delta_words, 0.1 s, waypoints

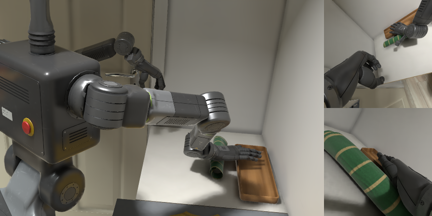R 324 834 1256, 44 89 12, 86 -46 21, 30, tips 57 103 76, 27 142 100, 5 153 102, -18 145 97, -40 122 85. L -10 604 1396, 0 100 0, -99 0 -14, 29, tips 15 -25 124, 21 -68 125, 4 -68 125, -12 -69 122, -27 -71 109. Base. Camera 818, 2 43 90, 100 -5 0

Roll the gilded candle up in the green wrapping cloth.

R right 23 up 1 near 3 tipaway 0 open 1t499501499i500502497m500499500r500500500l500500501 L left 1 tipaway 0 open 1t500500500i500499501m500501500r500500500l500501500 B500500500
